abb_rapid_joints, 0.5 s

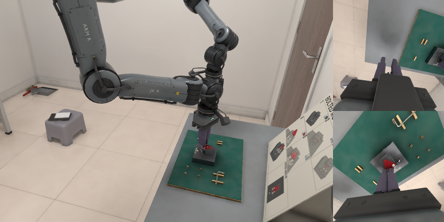R joints 2 -1 -36 80 -2 -82 -109, 360 -14 71, 0 0 -100, -53 -85 0, 6. L joints 46 41 -85 96 -66 -34 136, 362 202 122, 0 0 -100, 0 -100 0, 20. Torso joints 654. Base. Camera 380 -804 629, -18 85 -49, 97 22 3
T_ROB_R: MoveAbsJ [1.7,-0.8,-36.0,80.4,-2.4,-82.4,-109.3], vmax, fine, tool0;
T_ROB_R: g_MoveTo 6.0;
T_ROB_L: MoveAbsJ [46.0,41.1,-84.9,96.1,-66.1,-34.3,136.0], vmax, fine, tool0;
T_ROB_L: g_MoveTo 19.7;
Set_torso [654.1];
Set_base [0.0,0.0,0.0];

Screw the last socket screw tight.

T_ROB_R: MoveAbsJ [1.7,-7.3,-36.2,76.2,31.6,-80.4,-80.5], vmax, fine, tool0;
T_ROB_R: g_MoveTo 0.2;
T_ROB_L: MoveAbsJ [46.1,41.2,-84.9,96.2,-66.3,-34.3,136.1], vmax, fine, tool0;
Set_torso [653.2];
